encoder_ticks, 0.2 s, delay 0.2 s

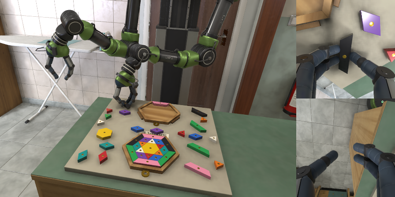R joints 32 1 122 -27 -91 -144, 395 -479 978, 0 0 -100, -23 97 0, 27, tips 0 -23 145, 12 22 147, -12 22 147. L joints -57 9 93 -7 -62 -169, 371 -197 868, 0 0 -100, 69 -72 0, 15, tips 0 15 145, 12 -18 146, -12 -18 146. Torso joints 684. Base. Camera 1164 6 1307, -89 -11 -45, -15 99 5
2415,2055,3433,1742,1009,415,27,0,-23,145,12,22,147,-12,22,147,1404,2148,3102,1964,1342,129,15,0,15,145,12,-18,146,-12,-18,146,684,0,0,2048

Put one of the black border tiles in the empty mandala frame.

2415,2055,3433,1742,1009,415,27,0,-22,145,12,21,147,-12,22,147,1391,2142,3157,1898,1297,230,0,0,9,143,12,-14,145,-12,-13,145,684,0,0,2048
